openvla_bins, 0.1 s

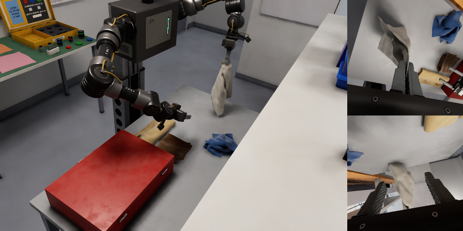R 44 -9 1349, 45 4 89, -82 -39 43, 72. L 289 -296 1454, -15 91 38, -30 33 -90, 3. Base. Camera 941, 7 -80 -60

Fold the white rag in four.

130 128 130 133 130 125 175 122 123 120 133 128 125 0 128 128 128
